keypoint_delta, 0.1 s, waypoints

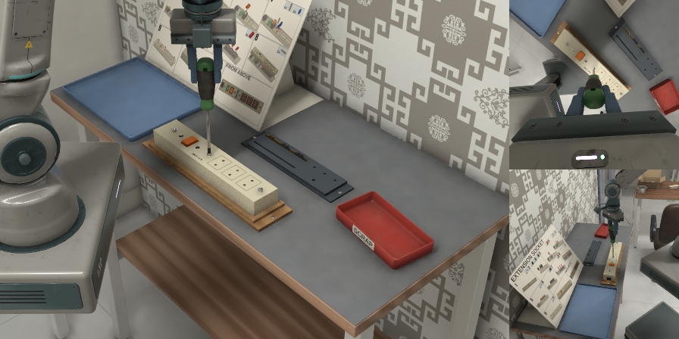R -97 726 1247, -1 100 -2, 100 1 -1, 31. Base. Camera 951, -1 60 80, 100 1 0

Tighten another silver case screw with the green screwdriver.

R500504500518500524487500482 B500500500
